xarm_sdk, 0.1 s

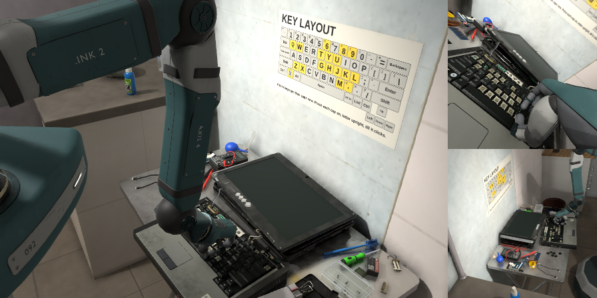R 343 304 38, -4 6 -100, 78 63 1, 6, tips 18 31 106, 18 60 108, 6 44 69. Base. Camera 387 -313 695, -4 86 -51, 100 5 0
arm.set_servo_cartesian([342.9, 304.2, 37.7, 179.5, -4.1, 129.2])
arm.set_gripper_position(51)
arm.move_thumb(17.6, 30.9, 105.9)
arm.move_index(18.0, 60.0, 108.0)
arm.move_middle(6.3, 43.5, 69.4)
base.move(0.0, 0.0, 0.0)

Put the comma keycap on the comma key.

arm.set_servo_cartesian([345.1, 302.1, 37.3, 179.3, -4.0, 129.2])
arm.set_gripper_position(29)
arm.move_thumb(17.6, 31.6, 105.9)
arm.move_index(18.2, 57.1, 106.7)
arm.move_middle(6.2, 43.5, 69.3)
